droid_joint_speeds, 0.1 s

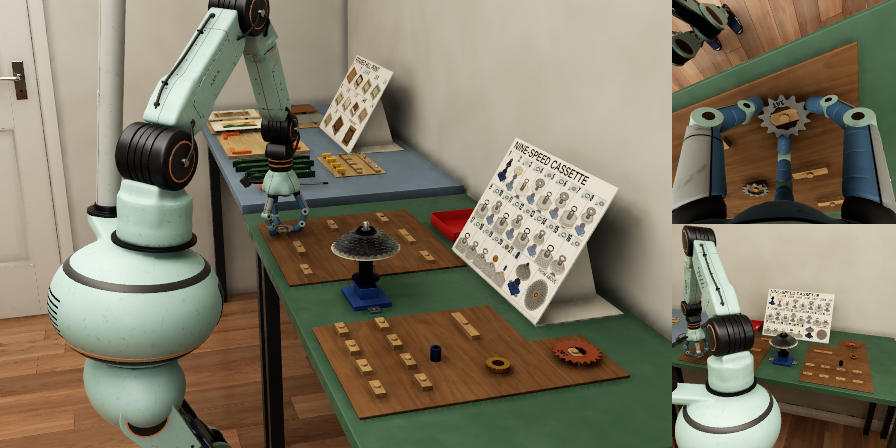R joints -38 37 111 -9 27 17, 342 292 17, -1 0 -100, 87 49 -1, 56, tips 0 -35 147, 31 18 146, -32 19 146. Torso joints 291. Base. Camera -362 -1550 718, 40 86 -33, 91 -42 -1

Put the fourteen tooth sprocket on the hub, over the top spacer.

[0.00, -0.20, 0.04, 0.04, 0.16, -0.05, 0.71, 0.000, 0.000, 0.000, 0.000, 0.000, 0.000, 0.000, 0.000, 0.000, 0.000, 0.000, 0.000, 0.00]
